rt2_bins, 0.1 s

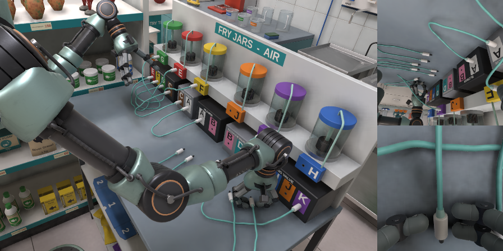R 522 -490 851, -1 1 -100, -63 78 2, 23, tips 0 -20 130, 12 20 130, -12 19 131. L 558 37 1069, 9 -66 -75, 99 14 0, 126, tips 0 75 146, 12 -74 146, -12 -74 147. Base. Camera -28 -668 1516, 63 51 -59, 67 -74 7

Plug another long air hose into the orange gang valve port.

0 128 128 128 128 128 128 228 128 130 128 128 126 128 128 126 128 128 128 128 128 128 128 0 128 128 128 128 128 128 128 128 128 128 128 128
